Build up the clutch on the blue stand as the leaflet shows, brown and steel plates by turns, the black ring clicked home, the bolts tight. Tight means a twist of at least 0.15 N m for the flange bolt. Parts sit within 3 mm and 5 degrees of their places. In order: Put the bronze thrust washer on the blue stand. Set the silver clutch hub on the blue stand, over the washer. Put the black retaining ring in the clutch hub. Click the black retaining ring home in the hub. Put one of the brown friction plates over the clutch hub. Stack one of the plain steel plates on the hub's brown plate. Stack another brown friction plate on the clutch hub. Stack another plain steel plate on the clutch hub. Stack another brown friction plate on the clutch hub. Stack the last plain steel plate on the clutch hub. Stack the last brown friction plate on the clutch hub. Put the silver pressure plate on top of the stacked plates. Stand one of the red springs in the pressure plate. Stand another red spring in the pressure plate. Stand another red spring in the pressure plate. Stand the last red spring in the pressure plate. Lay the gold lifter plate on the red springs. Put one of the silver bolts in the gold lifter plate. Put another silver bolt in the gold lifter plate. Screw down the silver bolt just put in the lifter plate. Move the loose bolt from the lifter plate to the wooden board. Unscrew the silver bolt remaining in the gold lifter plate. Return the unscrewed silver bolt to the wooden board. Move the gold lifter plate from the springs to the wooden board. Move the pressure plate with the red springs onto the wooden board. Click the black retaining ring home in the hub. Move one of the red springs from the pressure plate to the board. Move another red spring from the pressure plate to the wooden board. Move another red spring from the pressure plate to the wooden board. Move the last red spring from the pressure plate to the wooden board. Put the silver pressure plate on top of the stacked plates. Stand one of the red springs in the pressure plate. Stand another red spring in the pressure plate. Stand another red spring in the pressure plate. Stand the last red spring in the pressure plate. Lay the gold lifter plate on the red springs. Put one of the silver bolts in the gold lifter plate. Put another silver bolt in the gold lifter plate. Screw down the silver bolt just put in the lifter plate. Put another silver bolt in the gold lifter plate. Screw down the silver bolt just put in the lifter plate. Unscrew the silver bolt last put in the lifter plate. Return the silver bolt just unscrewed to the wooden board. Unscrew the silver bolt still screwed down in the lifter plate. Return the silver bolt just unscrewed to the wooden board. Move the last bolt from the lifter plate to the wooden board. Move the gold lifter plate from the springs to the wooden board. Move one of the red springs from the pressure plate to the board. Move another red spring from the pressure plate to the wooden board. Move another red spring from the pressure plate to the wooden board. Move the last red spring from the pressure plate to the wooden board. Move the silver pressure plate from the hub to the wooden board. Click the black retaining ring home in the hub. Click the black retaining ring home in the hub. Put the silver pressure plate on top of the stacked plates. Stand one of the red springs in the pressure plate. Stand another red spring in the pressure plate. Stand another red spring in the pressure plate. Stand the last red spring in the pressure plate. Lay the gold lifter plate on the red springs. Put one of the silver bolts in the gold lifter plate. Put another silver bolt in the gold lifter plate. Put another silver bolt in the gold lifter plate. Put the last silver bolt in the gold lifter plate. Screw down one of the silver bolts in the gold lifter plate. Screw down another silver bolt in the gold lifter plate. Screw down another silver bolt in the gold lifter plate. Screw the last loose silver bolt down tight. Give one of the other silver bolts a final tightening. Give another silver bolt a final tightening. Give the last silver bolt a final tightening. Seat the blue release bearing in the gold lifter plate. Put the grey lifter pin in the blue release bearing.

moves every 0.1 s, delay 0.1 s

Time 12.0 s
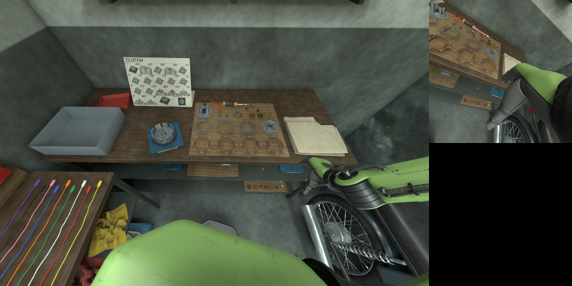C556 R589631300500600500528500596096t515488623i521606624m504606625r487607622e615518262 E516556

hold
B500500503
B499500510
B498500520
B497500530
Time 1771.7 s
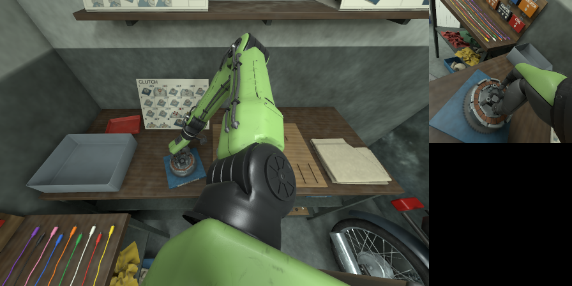C552 R463650342500600499407500462024t515520625i515575626m506544574r490540566e526542355 E434552

R500505500
R499505500
R499504500
R500504500
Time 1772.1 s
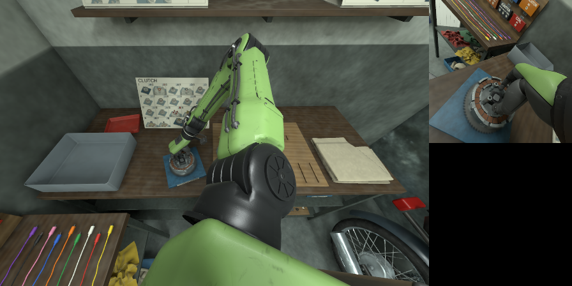C552 R463650342500600499407500462024t515520625i515575626m506544574r490540566e526542355 E434552

R500504499
R500504499
R500503500
R500502500
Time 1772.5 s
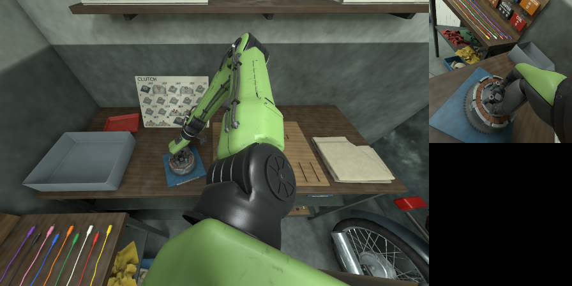C552 R463650342500600499407500462024t515520625i515575626m506544574r490540566e526542355 E434552

hold
R500501500
hold
hold
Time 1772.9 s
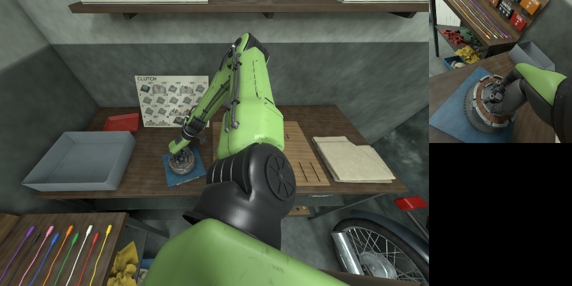C552 R463650342500600499407500462024t515520625i515575626m506544574r490540566e526542355 E434552

hold
Rt500505500i500493500
hold
Rt500505500
Rt500503499i500496499
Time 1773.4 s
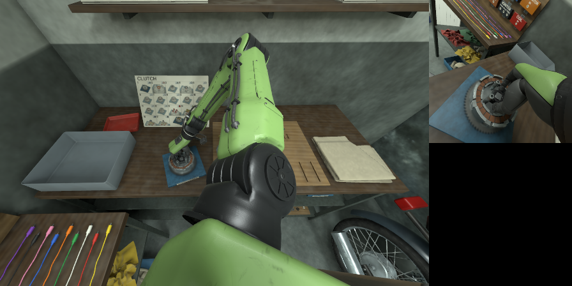C552 R463650342500600499407500462018t515523625i515570626m506544574r490540566e526542355 E434552

Rt501507499i501492498m500500498r500500498
Rt500502500i499498499m500500501r500499500
Rt500503499i500495499m501500500
Rt501507498i501491498m500500498r500500498
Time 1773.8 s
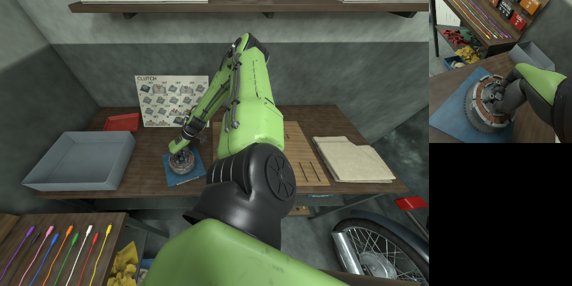C552 R463650342500600499407500462015t515526624i515568626m506544573r490540565e526542355 E434552

Ri501490498r500500497
R500499499m500500497
R500494499t500507499m500500497r500500497e499494500
R500488500m500500497r500500497e499487500
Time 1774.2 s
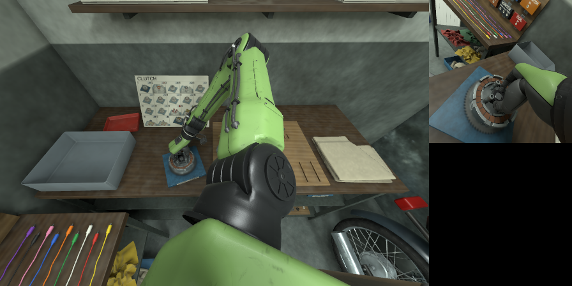C552 R463650342500600499407500462014t515526624i515567625m506544571r490540563e526542355 E434552

R500484500m500500497e500484500
R500486500i501493498m500500497r500501497e500486500
R501493499t501506499i501495499m500500497e500493500
Rt501504499i501496499
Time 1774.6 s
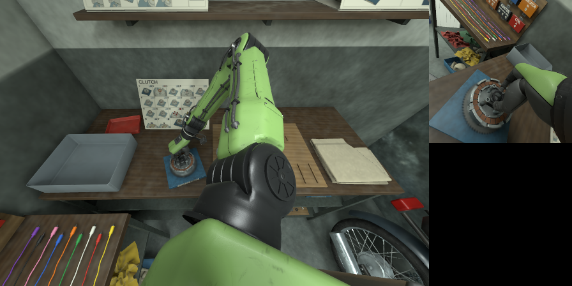C552 R463650342500600499407500462014t515525624i515566625m507544567r490540560e526542355 E434552

R500500500t500504499r500501500
Rm500500501
Rt500508499i500493499
Rt501509498i501492498m500501500r500501499
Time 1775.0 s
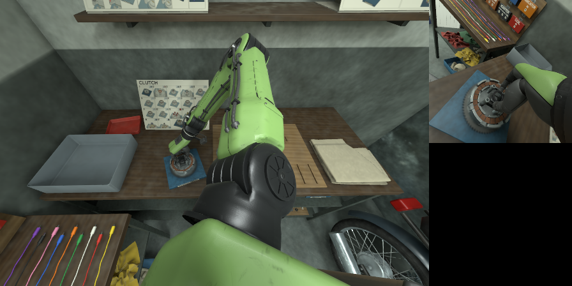C552 R463650342500600499407500462015t515525624i515566625m507544566r490541559e526542355 E434552

Rt501509498m500501498r500501498
Rt501507498i501492498
Rt501506499i501494499m500500499
Rt501507499i501493499r500500501
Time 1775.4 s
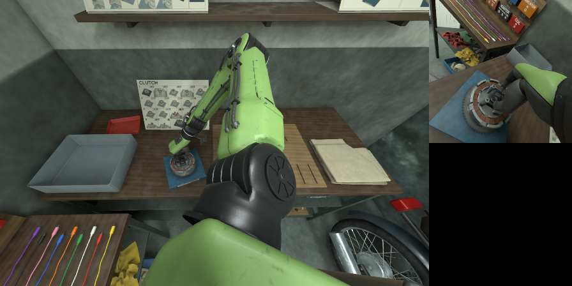C552 R463650342500600499407500462015t515526624i515566625m507545565r490543557e526542355 E434552

Rt501509498i501492498r500500501
Rt501508499
Rt500505499i500494499m500500501
Rt500504499i500496499m500500502r500499501
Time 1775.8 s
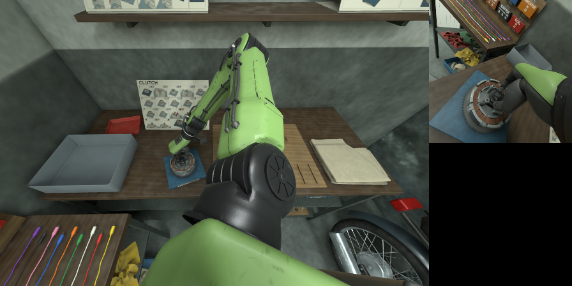C552 R463650342500600499407500462015t515526624i515566625m507545564r490543558e526542355 E434552

R499500500501501500500t500503499m500499503r500499502
Ri501497499m500499504r500499503
R500500499500501500500r500499503
R500500499t501507499i501493499
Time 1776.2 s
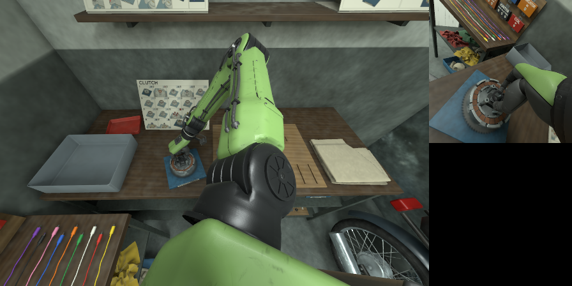C552 R463650342500600500407500463015t515525624i515567625m507543567r490542560e526542355 E434552

Rt501509498i501491498m500501499r500500499
Rt501510498i501490498m500500497r500500497
Rt500508498i501491498
Rt500507499i501492498m500500497r500501497
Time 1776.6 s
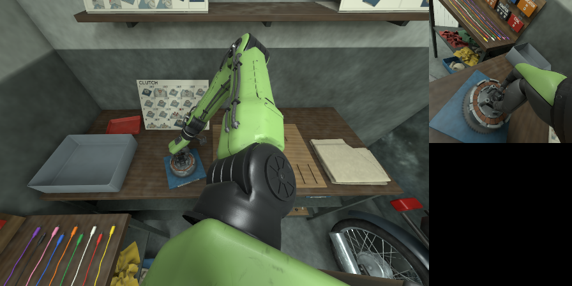C552 R463650342500600500407500464014t515526624i515566626m507544568r490541560e526542355 E434552

R500502500i501493499m500501498
R500503500t501506499i501494499m500501499r500501499
R500503500t501505499i500495499m500500501r500500501
R500503500t501504499i500496499m500500502r500500502
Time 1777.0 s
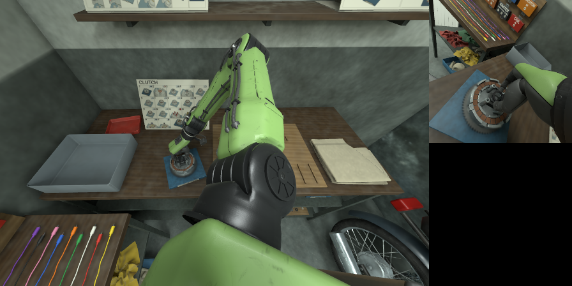C552 R463650342500600500407500463015t514526624i515567626m507544565r490542557e526542355 E434552

R500504499t500503499m500500503r500499503
R500505499i500497499m500500503r500499503
R499505500t500502500m500500504r500499503
R499505500t500503500
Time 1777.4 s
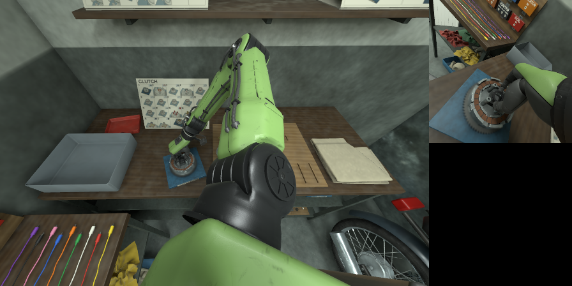C552 R463650342500600500407500463015t515525624i515567626m507544567r490541560e526542355 E434552

R500504500t501508499i501493499m499500501
R500504500t501510498i501492498m500500498r500501498
R500504500t501508498m500500497
R500504499t500505499i501494499m500500497r500501497
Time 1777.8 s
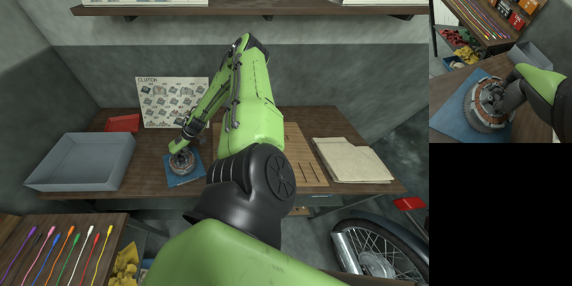C552 R463650342500600500407500463014t515526624i515567626m506544569r490541562e526542355 E434552

R500503499t500504499i501495499m500500499r500500499
R500502500i501496499m500500501r500500501
R500501500t500503499m500500502r500499502
Ri500497500m500500502r500499502
